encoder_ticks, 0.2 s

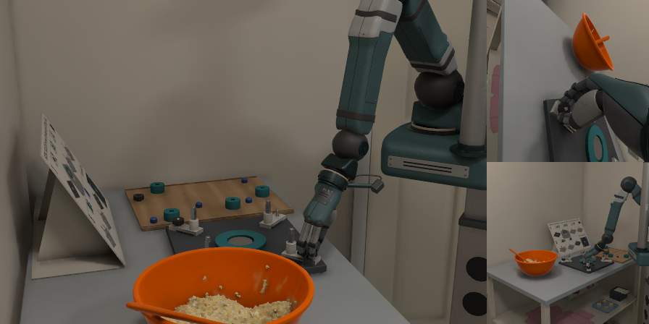R joints -73 36 131 -26 -18, 189 443 45, 19 0 -98, 5 100 1, 21, tips 14 31 124, 24 66 125, 6 68 125. Torso joints 712. Base. Camera -313 1591 606, 48 -83 -28, -86 -50 0
1216,2456,3543,1753,1847,21,14,31,124,24,66,125,6,68,125,712,0,0,2048

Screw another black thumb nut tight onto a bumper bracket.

1225,2454,3540,1767,1949,6,18,56,114,22,53,121,5,54,119,712,0,0,2048
